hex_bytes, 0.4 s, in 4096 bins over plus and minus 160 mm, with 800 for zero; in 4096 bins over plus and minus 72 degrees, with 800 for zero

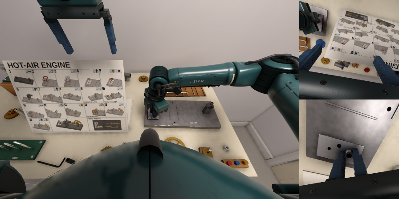R 19 443 291, -5 100 3, 47 5 -88, 17. L -158 148 303, 0 100 0, -100 0 0, 110. Base. Head 0 50. Camera 483, 0 77 64, 100 0 0

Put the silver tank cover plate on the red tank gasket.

80981C81B7CD820800FF0800800800800800800000800800800800800
